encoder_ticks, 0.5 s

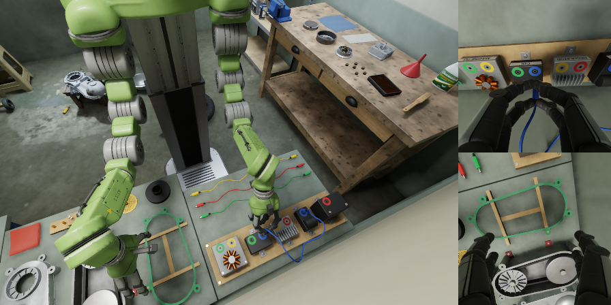R joints 13 23 52 44 118 155 116, 611 -301 160, 7 5 -100, 97 -23 6, 126, tips 18 -74 147, 18 74 147, -18 74 147, -18 -74 147. L joints -12 6 59 51 33 -111 -48, 654 90 123, 42 -4 -91, 9 100 0, 0, tips 18 2 145, 18 -6 146, -18 -6 146, -18 10 147. Torso joints 692. Base. Camera 763 -110 830, -50 24 -83, 40 92 3
2193,2311,2640,2549,3392,3811,3373,126,18,-74,147,18,74,147,-18,74,147,-18,-74,147,1913,2114,2719,2630,2422,789,1500,0,18,2,145,18,-6,146,-18,-6,146,-18,10,147,692,0,0,2048

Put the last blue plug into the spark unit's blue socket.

2193,2311,2640,2548,3392,3811,3373,126,18,-74,147,18,74,147,-18,74,147,-18,-74,147,1912,2104,2708,2637,2410,810,1493,0,18,-31,118,18,41,103,-18,43,102,-18,-40,102,692,0,0,2048
